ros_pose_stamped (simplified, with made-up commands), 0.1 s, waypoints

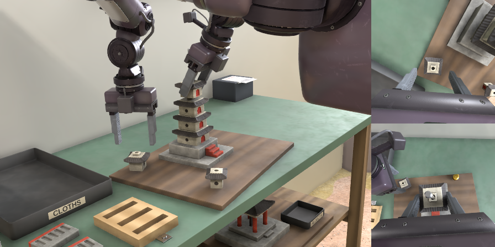R 523 -7 1010, 48 14 -87, 28 -96 0, 58. L 561 145 909, 0 -1 -100, -80 -60 1, 74. Base. Camera -252 654 1249, 74 -60 -31, -64 -76 -5
right_pose: {position: {x: 0.5233, y: -0.0072, z: 1.0100}, orientation: {x: -0.956, y: -0.135, z: -0.257, w: 0.035}}
right_gripper: {position: 0.0578}
left_pose: {position: {x: 0.5613, y: 0.1449, z: 0.9089}, orientation: {x: 0.895, y: -0.446, z: 0.001, w: 0.004}}
left_gripper: {position: 0.0745}
base: {forward: 0.0000, left: 0.0000, turn_left: 0.000}

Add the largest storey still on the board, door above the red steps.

right_pose: {position: {x: 0.5226, y: -0.0075, z: 1.0019}, orientation: {x: -0.956, y: -0.137, z: -0.257, w: 0.034}}
right_gripper: {position: 0.0519}
left_pose: {position: {x: 0.5614, y: 0.1452, z: 0.9087}, orientation: {x: 0.892, y: -0.451, z: 0.006, w: 0.006}}
base: {forward: 0.0003, left: 0.0002, turn_left: 0.001}
